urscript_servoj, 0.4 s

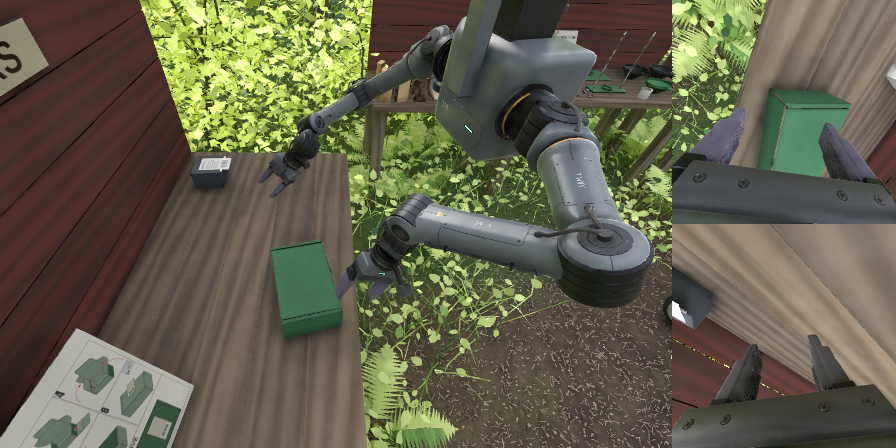R joints 37 38 -53 97 -33 -59 46, 618 -198 109, 68 -3 -73, -48 73 -48, 55. L joints 93 68 -115 126 -56 -32 52, 443 307 150, 43 1 -90, 90 1 43, 88. Torso joints 447. Base. Camera 612 731 855, -18 -68 -72, -97 23 2
servoj([0.6497, 0.6708, -0.9198, 1.6909, -0.5693, -1.0237, 0.7991]) # right
rq_move(105) # right
servoj([1.6312, 1.1793, -2.0021, 2.2046, -0.9775, -0.5636, 0.9003]) # left
rq_move(15) # left
set_torso([0.447])
set_base([0.000, 0.000, 0.0000])

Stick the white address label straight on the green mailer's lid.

servoj([0.7853, 0.8497, -1.1694, 1.6070, -0.2778, -0.8562, 0.4117]) # right
rq_move(132) # right
servoj([1.6596, 1.4122, -1.9766, 2.1939, -0.9533, -0.4674, 0.6605]) # left
set_torso([0.448])
set_base([0.000, 0.000, 0.0003])
